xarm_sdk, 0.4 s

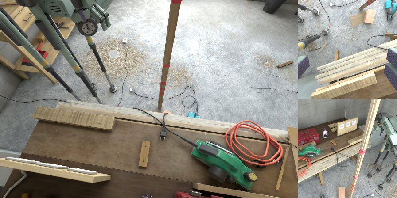R 377 -155 353, 8 2 -100, 94 -34 7, 120. Camera 707 -706 781, -7 45 -89, 99 15 0
arm.set_servo_cartesian([377.4, -155.4, 352.9, 176.0, -2.9, 70.3])
arm.set_gripper_position(850)

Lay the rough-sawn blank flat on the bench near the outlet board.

arm.set_servo_cartesian([334.0, -256.2, 297.5, 172.4, -6.8, 52.5])
